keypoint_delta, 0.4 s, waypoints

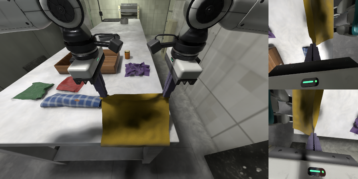R 129 265 245, 1 100 9, 0 -9 100, 2. L -124 265 244, 0 100 8, 0 8 -100, 2. Base. Head 0 45. Camera 427, 0 71 71, 100 0 0

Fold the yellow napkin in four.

R502520528498500507498496515 L500520526500500508500496517 E499500
